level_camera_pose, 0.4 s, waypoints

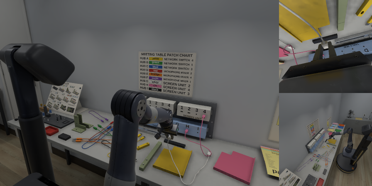R 180 540 862, 26 84 47, -89 1 46, 20. Base. Camera 640, 0 29 96, 100 1 0
R545635465526584547411501546020 B500500500

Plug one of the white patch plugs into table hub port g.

R553639489526584548411501546000
